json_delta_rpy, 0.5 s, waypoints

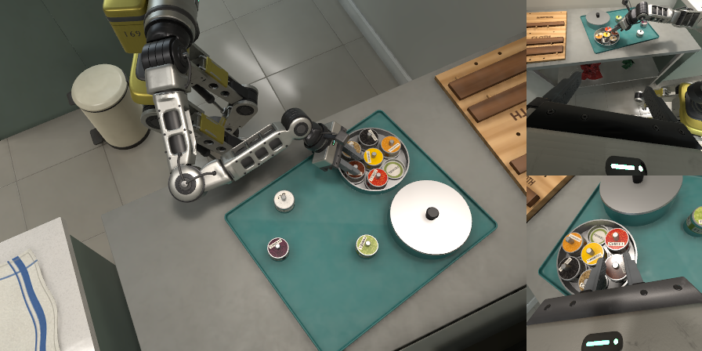R 503 -397 73, 70 -17 -69, -24 -97 0, 32. L 377 163 347, 18 -80 -58, -98 -12 -13, 110. Camera 374 -933 1142, -9 43 -90, 100 2 -9

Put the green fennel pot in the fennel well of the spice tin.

{"right": {"position": {"x": 7.3, "y": -82.9, "z": 46.3}, "rotation": {"roll": -0.4, "pitch": 0.0, "yaw": -8.0}}, "left": {"position": {"x": -0.1, "y": 0.0, "z": 0.0}, "rotation": {"roll": 0.0, "pitch": 0.0, "yaw": 0.1}}}
